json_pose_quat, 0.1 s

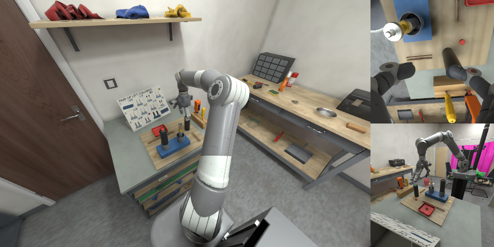R 580 -304 1088, -1 0 -100, 98 -22 -1, 54, tips 0 -39 163, 30 120 161, 0 38 166, -30 119 162. Camera 7 107 1658, 59 -44 -68, -60 -80 0
{"arm": {"position": [0.580, -0.304, 1.088], "rotation": [0.004, -0.780, -0.626, 0.002], "gripper": 0.054, "thumb": [0.000, -0.039, 0.163], "index": [0.030, 0.120, 0.161], "middle": [0.000, 0.038, 0.166], "ring": [-0.030, 0.119, 0.162]}}

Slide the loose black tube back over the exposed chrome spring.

{"arm": {"position": [0.605, -0.340, 1.063], "rotation": [0.000, -0.780, -0.626, 0.002], "gripper": 0.055, "thumb": [0.000, -0.040, 0.163], "index": [0.030, 0.124, 0.157], "ring": [-0.030, 0.124, 0.158]}}
